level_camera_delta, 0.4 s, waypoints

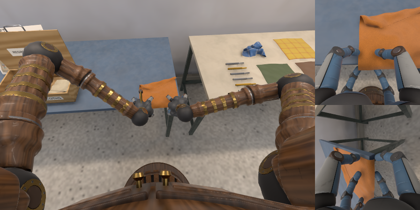R 122 790 488, -4 75 66, -67 47 -57, 68, tips 0 -44 179, 44 0 179, 0 44 179, -43 0 179. L -94 791 471, -4 74 67, 68 -48 56, 68, tips 0 44 179, 44 0 179, 0 -44 179, -44 0 179. Base. Camera 793, 0 86 52, 100 0 0

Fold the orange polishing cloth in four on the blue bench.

R501497498500500500489t500506500i495500500m500495500r506500500 L501496499500500500488t500495499i493500499m500507499r507500499 B500500500
